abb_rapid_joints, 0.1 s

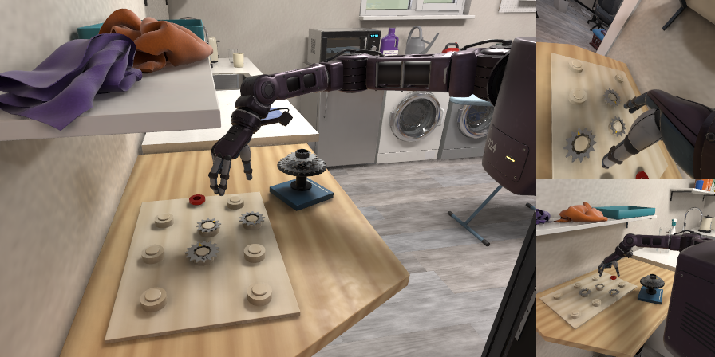R joints 83 38 -87 79 97 -50 -19, 591 -85 997, 1 3 -100, 56 83 3, 79, tips 13 -7 104, 20 85 106, 6 85 105, -8 34 55, -18 33 50. Torso joints 704. Base. Camera 463 583 1335, 8 -90 -44, -100 -8 0
MoveAbsJ [83.4,37.6,-87.4,79.3,97.3,-50.4,-18.5], vmax, fine, tool0;
g_MoveTo 78.7;
Set_thumb [12.7,-6.5,104.5];
Set_index [20.2,84.9,105.7];
Set_middle [5.9,84.5,105.4];
Set_ring [-8.3,34.0,55.2];
Set_little [-17.8,32.8,49.7];
Set_torso [703.7];
Set_base [0.0,0.0,0.0];

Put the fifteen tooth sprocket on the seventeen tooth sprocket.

MoveAbsJ [81.6,28.9,-88.3,72.1,94.0,-47.7,-15.9], vmax, fine, tool0;
g_MoveTo 78.8;
Set_thumb [12.7,-6.3,104.6];
Set_index [20.2,84.9,105.9];
Set_middle [5.8,84.0,105.3];
Set_ring [-8.3,34.0,55.1];
Set_little [-17.6,32.8,49.8];
Set_base [-0.2,0.0,0.0];
